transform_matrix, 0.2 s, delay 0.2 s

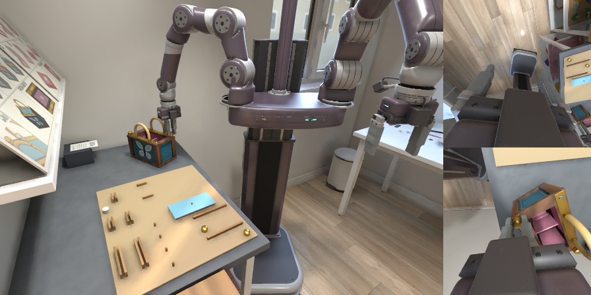R -88 -479 145, 1 1 -100, 60 -80 0, 19. L 425 163 325, 0 0 -100, 0 -100 0, 94. Base. Camera 923 -259 578, -89 2 -45, 1 100 1
right matrix: 0.803 0.595 0.008 -0.088 0.595 -0.804 0.008 -0.479 0.011 -0.001 -1.000 0.145; gripper: 0.019
left matrix: 1.000 0.000 -0.001 0.425 0.000 -1.000 0.001 0.163 -0.001 -0.001 -1.000 0.325; gripper: 0.094
base: 0.000 0.000 0.000

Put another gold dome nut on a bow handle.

right matrix: 0.803 0.596 0.008 -0.088 0.596 -0.803 0.006 -0.479 0.010 -0.001 -1.000 0.142; gripper: 0.000
left matrix: 1.000 0.000 -0.001 0.426 0.000 -1.000 0.000 0.164 -0.001 0.000 -1.000 0.325
